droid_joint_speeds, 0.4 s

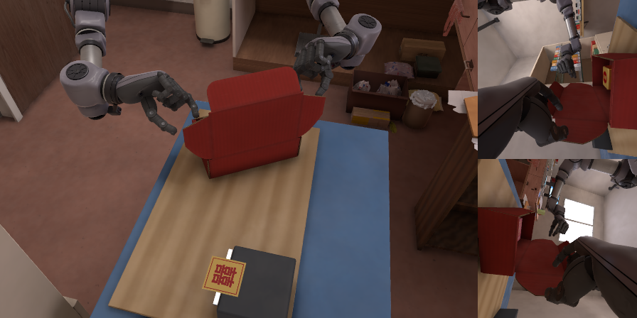R joints -4 14 84 -74 65 17, 474 -140 981, 83 47 -30, -38 87 32, 26, tips 15 19 125, 23 75 126, 5 44 74, -11 40 66, -27 38 60. L joints -10 13 91 -71 59 23, 455 138 992, 85 -42 -32, 25 86 -45, 17, tips 15 -24 124, 22 -68 126, 5 -43 74, -11 -40 66, -27 -38 59. Torso joints 549. Base. Camera 1060 -167 1515, -64 16 -75, 24 97 0

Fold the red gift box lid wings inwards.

[0.00, 0.00, 0.00, 0.00, 0.00, 0.00, 0.73, 0.000, 0.000, 0.000, 0.000, 0.000, 0.000, 0.000, 0.000, 0.000, 0.000, 0.000, 0.000, 0.000, 0.000, 0.000, -0.11, -0.01, 0.08, -0.10, -0.16, -0.28, 0.83, 0.000, 0.000, 0.000, 0.000, 0.000, 0.000, 0.000, 0.000, 0.000, 0.000, 0.000, 0.000, 0.000, 0.000, 0.000, 0.000, 0.000, 0.000, 0.000]
